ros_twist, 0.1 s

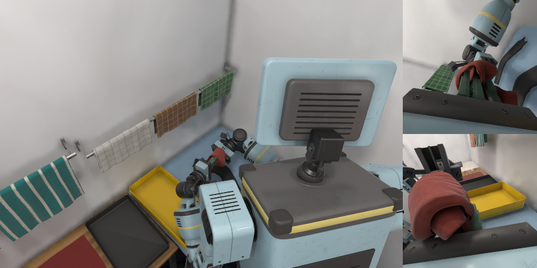R 441 187 184, -46 85 -27, 88 48 0, 5. L 426 152 246, 64 -76 1, -5 -6 -100, 4. Base. Camera -265 391 1099, 70 -17 -70, -21 -98 2

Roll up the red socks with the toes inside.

right_twist: {linear: {x: -0.003, y: -0.004, z: -0.015}, angular: {x: 0.00, y: 0.00, z: 0.00}}
right_gripper: {position: 0.003}
left_twist: {linear: {x: 0.000, y: 0.000, z: 0.000}, angular: {x: 0.00, y: 0.00, z: 0.00}}
left_gripper: {position: 0.004}
cmd_vel: {linear: {x: 0.000, y: 0.000}, angular: {z: 0.00}}
